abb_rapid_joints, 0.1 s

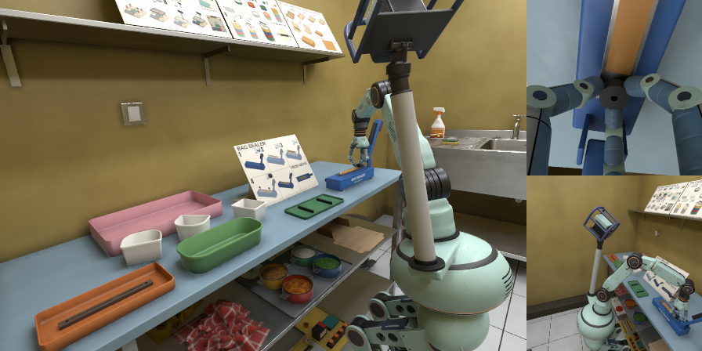R joints 44 20 85 9 67 -26, 377 -351 91, 0 0 -100, 93 -36 0, 22, tips 0 -20 146, 17 9 146, -16 9 146. Torso joints 146. Base. Camera -315 979 435, 71 -65 -25, -69 -73 -7
MoveAbsJ [44.0,19.7,85.1,8.7,67.0,-25.7], vmax, fine, tool0;
g_MoveTo 22.2;
Set_thumb [0.0,-19.7,146.3];
Set_index [16.5,9.4,146.2];
Set_middle [-16.2,9.1,146.2];
Set_torso [146.2];
Set_base [0.0,0.0,0.0];

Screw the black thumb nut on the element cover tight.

MoveAbsJ [44.2,19.6,85.2,9.2,66.9,1.4], vmax, fine, tool0;
g_MoveTo 6.9;
Set_thumb [0.0,-12.5,143.2];
Set_index [8.0,5.4,142.2];
Set_middle [-7.2,3.3,142.0];
Set_base [0.0,0.2,0.0];
